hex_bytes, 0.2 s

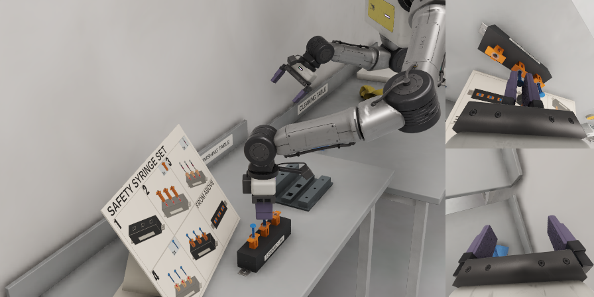R 181 686 1879, -66 74 -7, -64 -52 56, 94. L 61 729 1173, 0 100 0, -6 0 -100, 13. Base. Camera 837, -2 43 90, 100 5 0

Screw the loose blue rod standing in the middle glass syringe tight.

800800800800800800000800800800801802835B3B800800800
